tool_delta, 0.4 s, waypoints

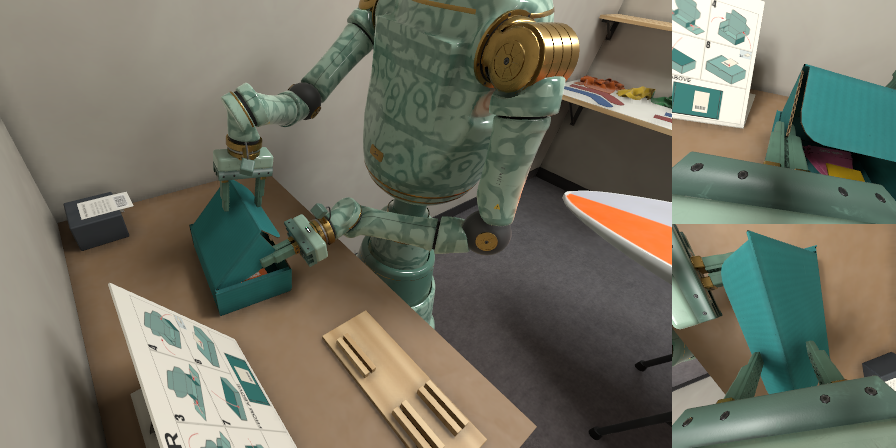R -169 460 631, -10 99 -5, -87 -11 -47, 61. L -105 529 528, -84 22 -49, -51 -2 86, 2. Base. Camera 1422, 5 62 78, 100 -8 0

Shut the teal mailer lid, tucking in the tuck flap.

R499513515501499500499 L501501499499500499498 B500500500
